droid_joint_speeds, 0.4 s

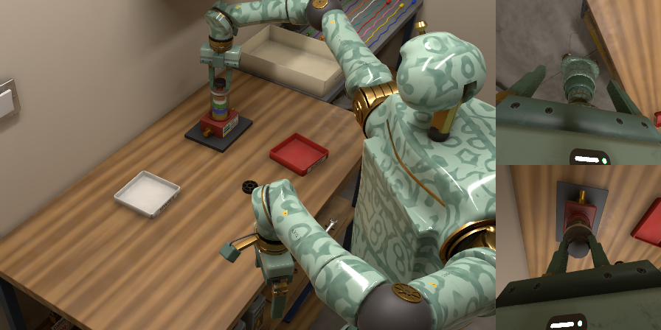R joints -3 109 -18 68 -85 86 58, 341 -694 176, 0 1 -100, -93 36 0, 36. L joints 123 30 -106 115 138 -94 108, 399 100 237, 0 0 -100, 0 -100 0, 110. Torso joints 335. Base. Camera 628 762 1118, -20 -74 -64, -97 22 4

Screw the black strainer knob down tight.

[-0.02, 0.03, -0.03, 0.01, 0.04, -0.04, 1.16, 0.79, 0.00, 0.00, 0.00, 0.00, 0.00, 0.00, 0.00, 0.00, 0.000, 0.000, 0.000, 0.000]
